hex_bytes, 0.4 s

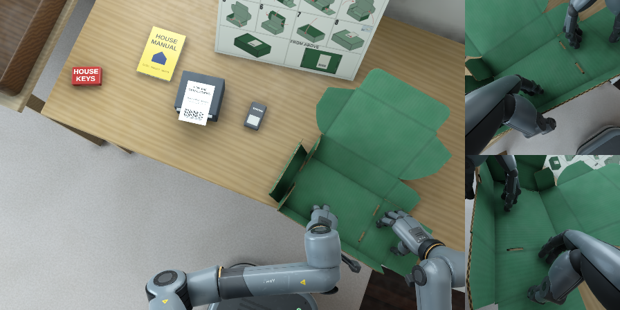R 425 1103 -47, -9 98 -16, -31 13 94, 54, tips 17 11 124, 27 82 125, 6 81 124, -16 83 121. L 229 1085 -45, -10 93 -36, -39 -37 -84, 65, tips 23 -31 125, 29 -106 123, 6 -119 121, -18 -107 121. Base. Camera 1888, 0 99 16, 100 0 0

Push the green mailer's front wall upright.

7FB8027E27EB7F180161080080080080080080080080E7FF8008008008308267E583F8347C05FF800800800800800800800800800800800800800800800
